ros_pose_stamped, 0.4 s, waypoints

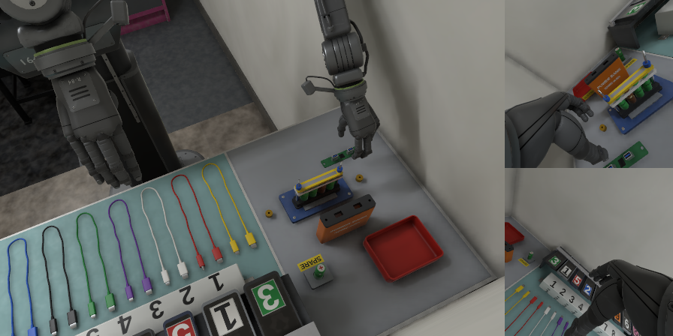R 468 74 379, 0 0 -100, 100 0 0, 81, tips 13 -10 103, 18 89 104, 3 90 105, -11 90 102, -24 88 86. L 453 489 106, 0 1 -100, -100 -4 0, 50, tips 12 -4 105, 20 -67 106, 5 -67 105, -8 -34 56, -18 -32 50. Base. Camera 805 147 774, -50 16 -85, 39 92 -6
right_pose: {position: {x: 0.4684, y: 0.0743, z: 0.3793}, orientation: {x: -0.707, y: -0.707, z: 0.002, w: 0.001}}
right_gripper: {position: 0.0806}
right_thumb: {thumb_x: 0.0125, thumb_y: -0.0103, thumb_z: 0.1033}
right_index: {index_x: 0.0178, index_y: 0.0890, index_z: 0.1043}
right_middle: {middle_x: 0.0033, middle_y: 0.0896, middle_z: 0.1053}
right_ring: {ring_x: -0.0106, ring_y: 0.0899, ring_z: 0.1022}
right_little: {little_x: -0.0237, little_y: 0.0878, little_z: 0.0858}
left_pose: {position: {x: 0.4528, y: 0.4894, z: 0.1060}, orientation: {x: -0.722, y: 0.692, z: 0.004, w: 0.002}}
left_gripper: {position: 0.0505}
left_thumb: {thumb_x: 0.0124, thumb_y: -0.0040, thumb_z: 0.1051}
left_index: {index_x: 0.0199, index_y: -0.0672, index_z: 0.1056}
left_middle: {middle_x: 0.0054, middle_y: -0.0668, middle_z: 0.1054}
left_ring: {ring_x: -0.0082, ring_y: -0.0340, ring_z: 0.0557}
left_little: {little_x: -0.0182, little_y: -0.0324, little_z: 0.0499}
base: {forward: 0.0000, left: 0.0000, turn_left: 0.000}

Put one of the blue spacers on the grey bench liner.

right_pose: {position: {x: 0.4685, y: 0.0745, z: 0.3792}, orientation: {x: -0.707, y: -0.707, z: 0.001, w: 0.001}}
left_pose: {position: {x: 0.4902, y: 0.4443, z: 0.1494}, orientation: {x: -0.709, y: 0.705, z: 0.003, w: 0.001}}
left_gripper: {position: 0.0278}
left_thumb: {thumb_x: 0.0124, thumb_y: -0.0188, thumb_z: 0.1046}
left_index: {index_x: 0.0199, index_y: -0.0573, index_z: 0.1056}
left_middle: {middle_x: 0.0054, middle_y: -0.0576, middle_z: 0.1054}
left_ring: {ring_x: -0.0082, ring_y: -0.0341, ring_z: 0.0556}
left_little: {little_x: -0.0179, little_y: -0.0328, little_z: 0.0492}
base: {forward: 0.0000, left: -0.0001, turn_left: 0.000}
